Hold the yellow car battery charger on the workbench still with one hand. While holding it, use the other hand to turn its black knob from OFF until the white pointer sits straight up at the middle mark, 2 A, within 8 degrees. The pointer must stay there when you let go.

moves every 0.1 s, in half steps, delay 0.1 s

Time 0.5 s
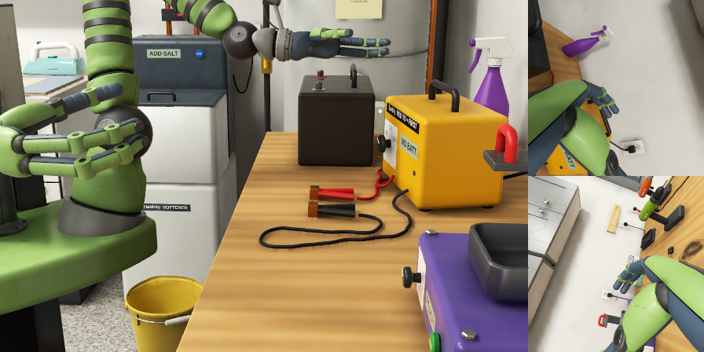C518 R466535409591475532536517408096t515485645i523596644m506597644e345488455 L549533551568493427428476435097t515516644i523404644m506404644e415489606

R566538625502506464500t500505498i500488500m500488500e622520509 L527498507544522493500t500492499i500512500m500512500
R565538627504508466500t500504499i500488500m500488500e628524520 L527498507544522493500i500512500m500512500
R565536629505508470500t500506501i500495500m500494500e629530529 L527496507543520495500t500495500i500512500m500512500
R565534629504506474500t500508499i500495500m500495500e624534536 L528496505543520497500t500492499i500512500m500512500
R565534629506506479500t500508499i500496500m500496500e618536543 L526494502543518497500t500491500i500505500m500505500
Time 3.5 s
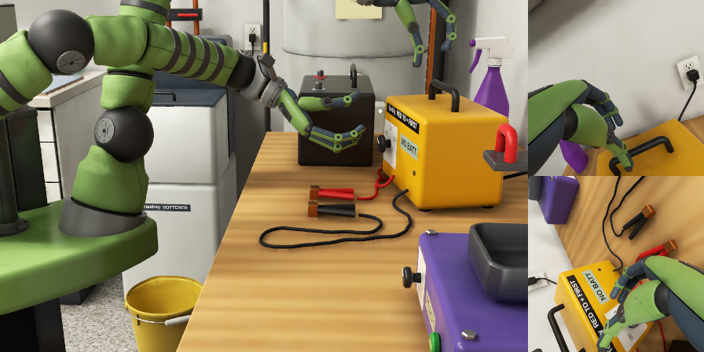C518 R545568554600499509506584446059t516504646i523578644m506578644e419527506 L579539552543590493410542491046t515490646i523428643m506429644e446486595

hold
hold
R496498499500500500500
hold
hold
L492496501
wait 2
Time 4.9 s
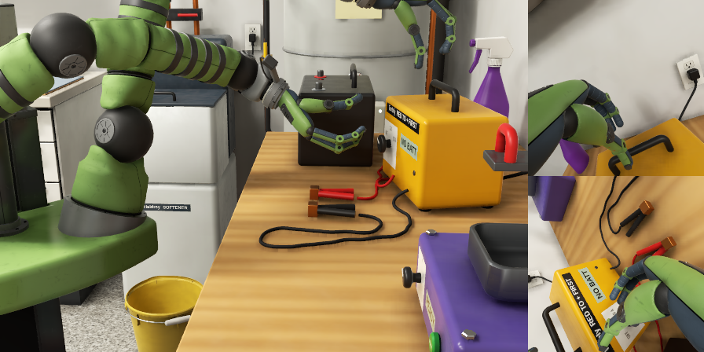C518 R546570555599500510505584446052t515507646i523574644m506575644e420529506 L580540552543590494410542491039t515486646i523431643m506433643e447486594

R529570521t500501500m500499500 L525558496t500495500i500504500
R538564527t500505501i500496500m500498500 L521550498t500495500i500504500m500504500
R542548530t500498499i500500501m500500501 L515538496t500495500i500504500m500505500
R542532530t500498499i500501500 L510528500t500495500i500504501
R534516526500498500500m500501500 Lt499495500i500504501m500504501
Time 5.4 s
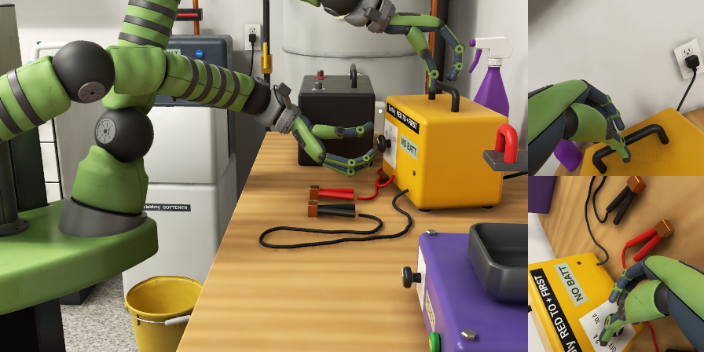C518 R554585560600500510505584446046t515511646i523571644m506572644e425544515 L585553551542591495409541491023t515478647i523438643m506441643e454487590

R525508519 Lt499495500i500505500m500505500
R514502511 Lt499500500i500506500m500505500
Lt500501500i500506500m500506500
Li500505500m500501500
Li500501499m500501499
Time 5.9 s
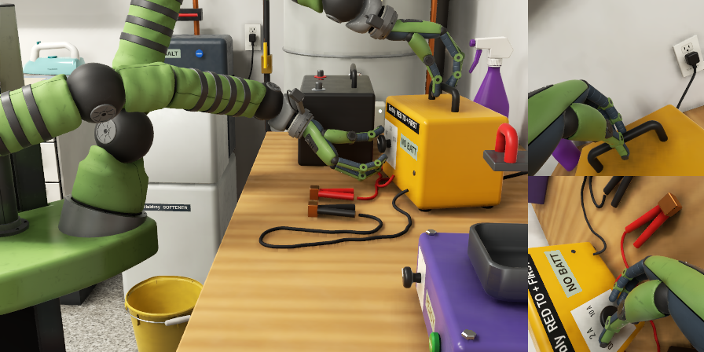C518 R558586563599500511506584446047t515510646i523572644m506573644e427550519 L586554551542591495409542491015t514475647i523445644m506446644e454487590

L496498499t501490500i499505497m500503498
Lt501480499i498511495m500507497
R496498499 Lt501473498i497515494m499509496
Lt501475498
L498496500t502475498i497515494m499510496
L498496500
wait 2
Rt500505500i500495500m500495500
hold
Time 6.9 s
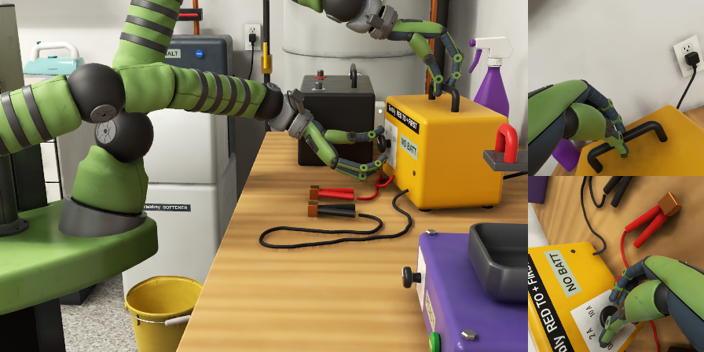C518 R558587563599500511506584447047t515511646i523572644m506573644e427550519 L586554551542591495410542491010t514472647i522447644m506447644e454487590

Rt500505500i500495500m500495500
Rt500499500i500495500m500495500
Ri500495500m500495500
Ri500495500m500495500
Ri500495500m500495500
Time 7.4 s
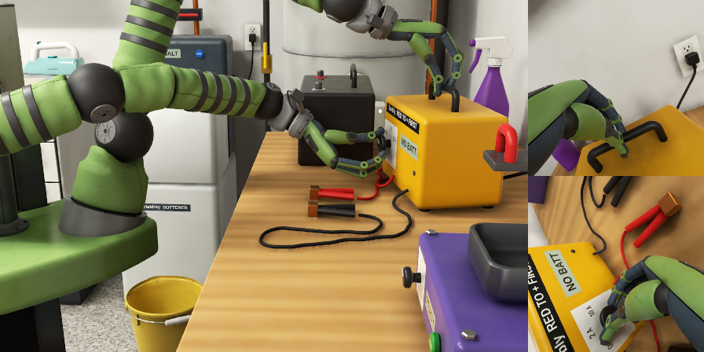C518 R558587563599500511506584447035t515512646i523563644m506563644e427550519 L586554551542591495410542491010t514472647i522447644m506447644e454487590

Ri500499500m501500500
Rt500510501i499495498m500498499
Rt501520501i498490496m500496497
Rt501527501i498486495m499492497
hold
R498498500506500501500t502525500i498485494m500491497
R498498500518500501500
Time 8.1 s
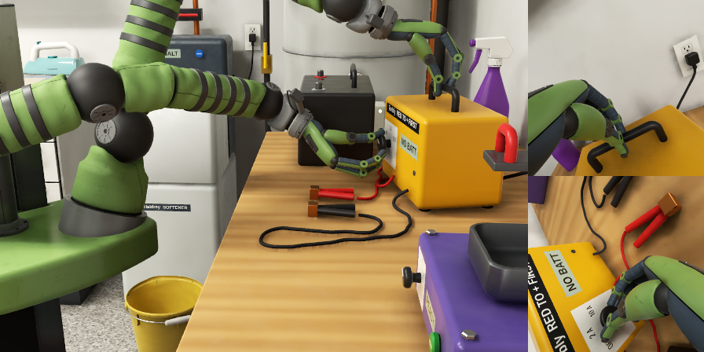C518 R558586563599500511506584447030t514517647i523562644m506562643e427550519 L586554551542591495410542491010t514472647i522447644m506447644e455487590

R498498500536500504500
R498498500552500505500i498485495
R498498500564500507500
R498498500570500508500
R498498500572500508500
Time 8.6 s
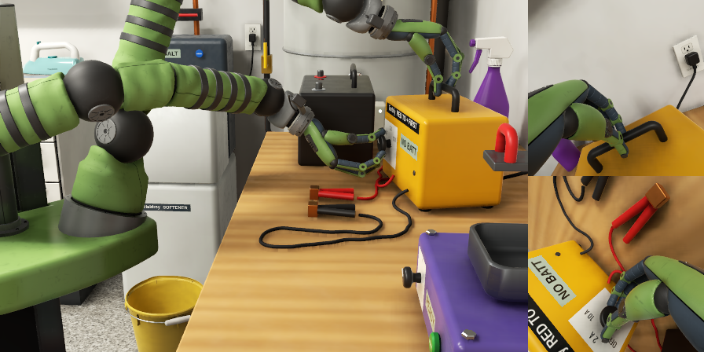C518 R558586563599500510503595470030t514516647i523561643m506562643e427548513 L586554551542591495410542491010t514472647i522447644m506447644e455487590

R498498500574500509500
R498498500574500509500
R498498500572498508500
R498498500566498507500
R498498500556498506500
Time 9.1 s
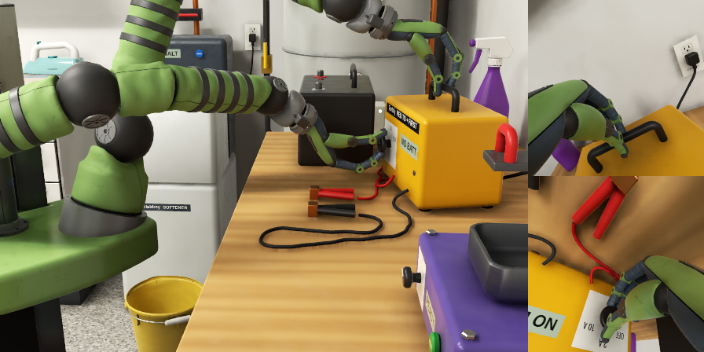C518 R558586563599500510497597526030t514516647i523561644m506562643e430548495 L586554551542591495410542491010t514472647i522447644m506447644e455487590

R498498500542500505500
hold
hold
hold
hold
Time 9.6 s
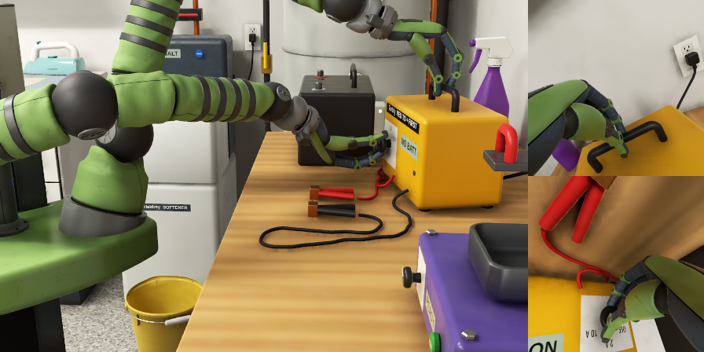C518 R558586563599500510495588547030t514516647i523561644m506562643e430550491 L586554551542591495410542491010t514472647i522447644m506447644e454487590

Rt502512501i499492498m500496499 L496496499t501488499i499507497m500505497
R496498499t501500500i500500501m500499500 L496494499t501500500i500501500m500501500
R494498499t500499500i500501500m500501500 L496492499t500501500i500499500m500499500
R490498498t500499500i500501500m500502500 L494488501t500501501i500498500m500498500
R482496497t500499500i500502499m500502499 L490482500t500501500i500498499m500498499
R470496497t500498500i500503500m500503500 L484472501t500502500i500497500m500497500
R452494496t500492499i500511500m500510500 L477456502t500508500i500491500m500490500
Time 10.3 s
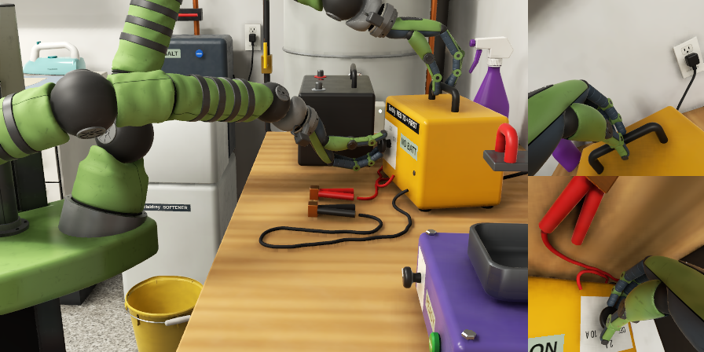C518 R557586563599500510495588547035t514514647i523564644m506564643e429547489 L585552551542591495410542491016t514475647i523445644m506445644e453487591

R434490495t501488499i500514500m500513500 L469442503t500513500i500486500m500486500
R416484493t501491499 L462424506t501513499i500487500m500487499
R406480492t501496499 L457416505t501508499
R412478491m500502500 L461420505
R426482493 L467434502t500501500
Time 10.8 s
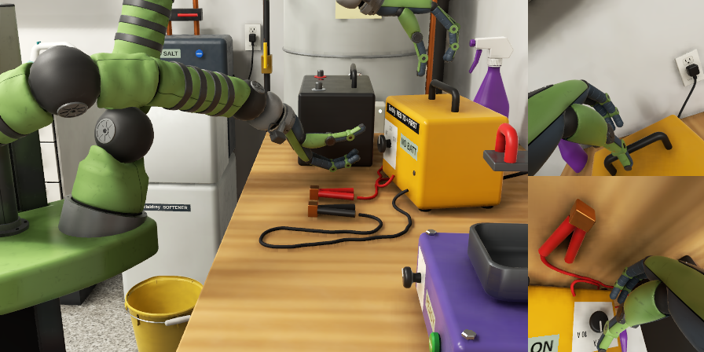C518 R542584562599500510495588547059t515503645i523578644m506578643e423535480 L579539551542590495410542491045t515489646i523429644m506429643e445486595

R454488494t500499500 L479458502
R476494498
L494492501
L496496501
hold
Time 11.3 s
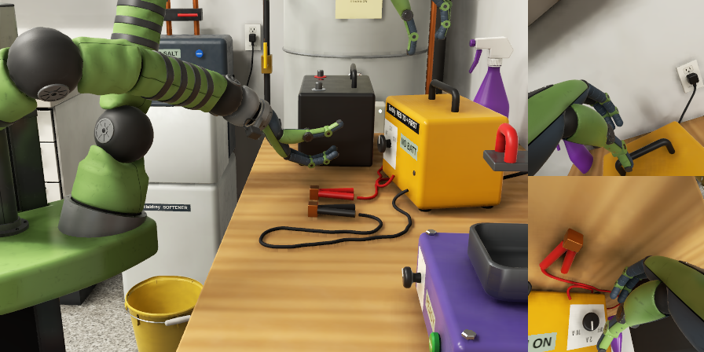C518 R535583561599500510495588547060t515503645i523578644m506578643e421532478 L576533552542591495409542491046t515490646i523429644m506428643e443486597

hold
hold
R496496499
R494496501
hold
R496496501
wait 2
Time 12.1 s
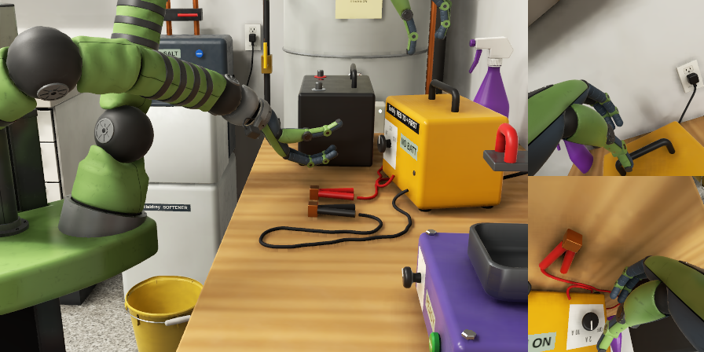C518 R534582561599500510495588547060t515503645i523578644m506578643e421531477 L576533552542591495409542491046t515490646i523429644m506428643e443486597

hold
hold
hold
hold
hold
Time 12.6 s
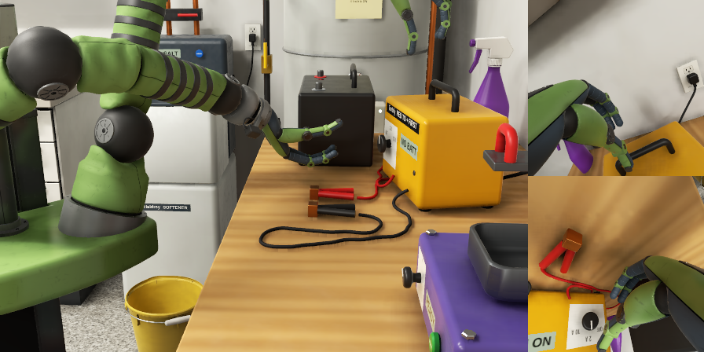C518 R534582561599500510495588547060t515503645i523578644m506578643e421531478 L576533552542591495409542491046t515490646i523429644m506428643e443486597

hold
hold
hold
hold
hold
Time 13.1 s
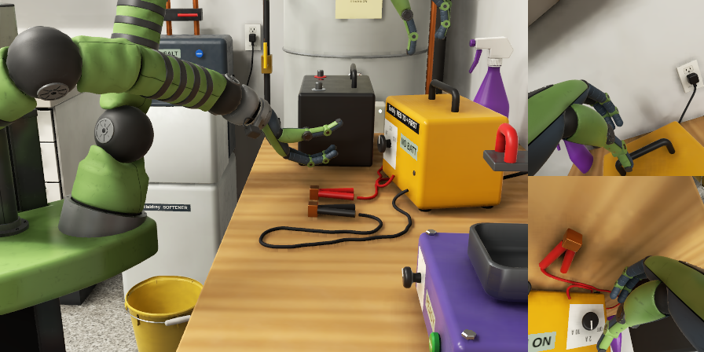C518 R534582561599500510495588547060t515503645i523578644m506578643e421531478 L576533552542591495409542491046t515490646i523429644m506428643e443486597

done
